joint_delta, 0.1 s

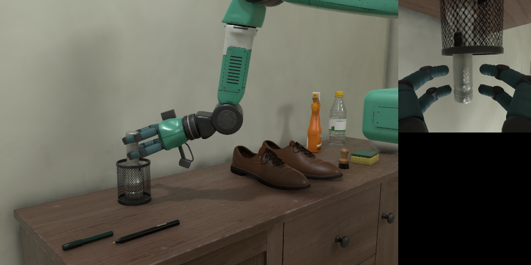R joints -18 69 102 -26 -65 -86, 675 307 134, 70 65 -30, -68 73 0, 44, tips 18 -30 131, 18 30 131, -18 30 130, -18 -30 130. Torso joints 905. Camera -152 763 329, 76 -62 -17, -64 -77 -1

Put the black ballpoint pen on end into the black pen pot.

R516432553439539520501t500500500i500501500m500500500r500500500
